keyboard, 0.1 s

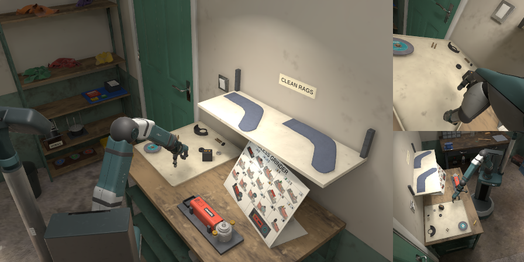R -108 1049 1364, -11 99 8, 60 0 80, 39, tips 15 10 125, 15 84 125, 7 43 74. Base. Camera 1139, -1 54 84, 100 2 0

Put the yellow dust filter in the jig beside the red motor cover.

> a21 w11 q2
